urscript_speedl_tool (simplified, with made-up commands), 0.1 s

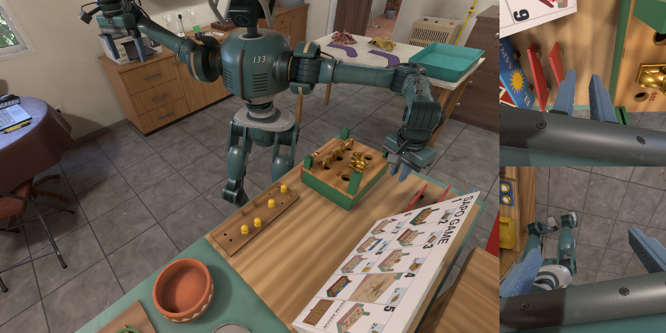R -417 267 855, 0 100 0, -92 0 39, 110. L 391 526 507, 12 99 9, -46 -3 89, 18. Base. Camera 712, -4 68 73, 100 7 0

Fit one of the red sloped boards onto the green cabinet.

right: speedl(in_tool([0.000, 0.000, 0.000, 0.00, 0.00, 0.00]), a=5)
right: rq_move(0)
left: speedl(in_tool([-0.202, -0.044, 0.086, -0.04, -0.13, -0.54]), a=5)
left: rq_move(213)
set_base([0.000, 0.000, 0.00])
